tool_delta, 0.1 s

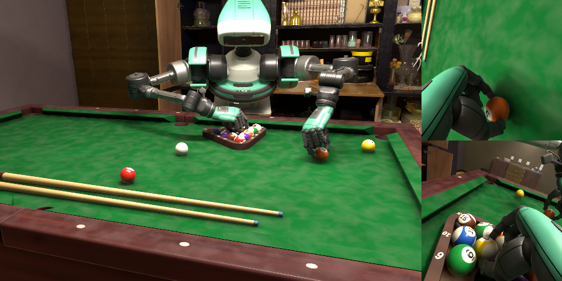R 105 363 1328, 44 85 29, 89 -37 -26, 22, tips 14 21 124, 15 71 125, 7 45 63, -10 42 56, -22 42 51. L 334 364 1066, 30 95 -7, 85 -24 46, 22, tips 15 -20 124, 15 -71 125, 6 -44 69, -10 -40 61, -21 -40 56. Base. Camera 396, -1 29 96, 100 2 0

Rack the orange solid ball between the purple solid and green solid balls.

R499500500500500500486t500504499i500496499m500500500r500499500l500500500 L498502493500500500485t501486497i502515497m500500497r500499497l500500498 B500500500
